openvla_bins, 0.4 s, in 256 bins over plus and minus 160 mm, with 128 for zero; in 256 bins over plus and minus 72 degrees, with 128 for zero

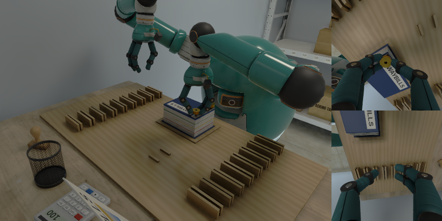R -83 -156 926, -9 91 41, -70 23 -68, 35, tips 0 -27 146, 12 26 146, -12 25 146. L 96 -4 840, -3 88 47, -98 6 -17, 16, tips 0 17 145, 12 -17 147, -12 -15 146. Base. Camera 512, 2 -88 -48

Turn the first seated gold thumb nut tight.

128 128 128 128 128 128 73 128 128 128 128 128 128 128 128 128 129 128 129 126 197 165 2 128 129 128 128 128 128 128 127 129 128 128 128
